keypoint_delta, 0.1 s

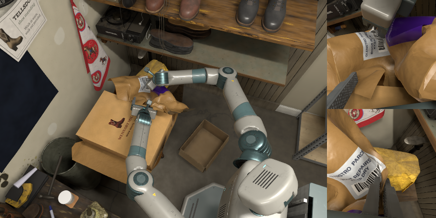R -99 1194 878, -28 79 54, 69 -23 69, 9. L -135 1194 724, -6 58 81, 97 23 -10, 110. Camera 2000, -2 87 49, 100 2 0

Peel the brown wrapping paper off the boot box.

R503495507506493514501493507 L496504496493501501500508494
